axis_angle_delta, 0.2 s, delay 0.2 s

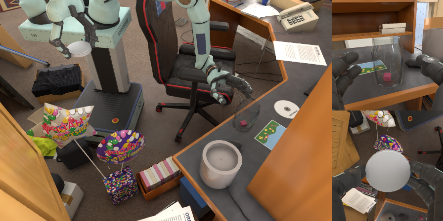R 481 261 354, 0 0 -100, -89 45 0, 73, tips 0 -49 176, 15 47 178, -15 46 178. L 376 864 105, 84 55 0, 55 -84 0, 107, tips 0 66 177, 15 -64 178, -15 -64 178. Camera 1096 691 780, -65 -12 -75, -18 98 -1

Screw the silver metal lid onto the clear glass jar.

right position: 0.0 0.0 0.0; gripper: 5.8; thumb: 0.0 3.4 -0.8; index: 0.0 -2.7 -0.5; middle: 0.0 -2.8 -0.6
left position: 1.6 1.1 -1.2; rotation: 0.51 0.85 -0.12 0.3; gripper: 10.4; thumb: 0.0 -0.2 0.0; index: 0.0 0.1 0.0; middle: 0.0 0.2 0.0
